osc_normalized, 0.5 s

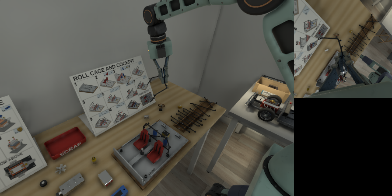R 570 -76 243, -14 -18 -97, -60 -76 23, 3. Base. Camera 170 442 596, 57 -58 -59, -69 -72 4

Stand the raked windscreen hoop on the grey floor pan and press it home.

[-0.296, 0.691, -0.004, -0.262, 0.145, 0.400, 1.00, 0.000, 0.000, 0.000]
